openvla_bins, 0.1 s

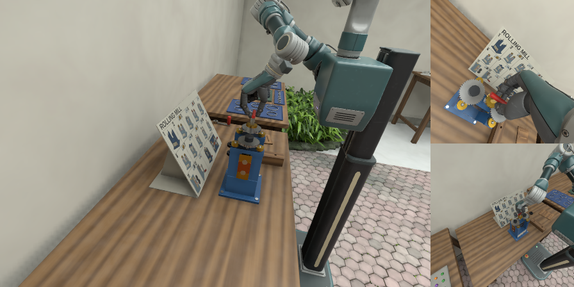R 127 -100 792, 8 85 52, -98 -4 20, 7, tips 15 35 124, 24 57 125, 7 57 125, -10 43 56, -22 42 51. Base. Camera 1362, 8 -87 -49

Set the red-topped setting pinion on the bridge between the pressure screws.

127 128 129 131 132 125 0 128 128 128 128 128 128 128 128 128 128 128 128 128 128 128 128 128 128
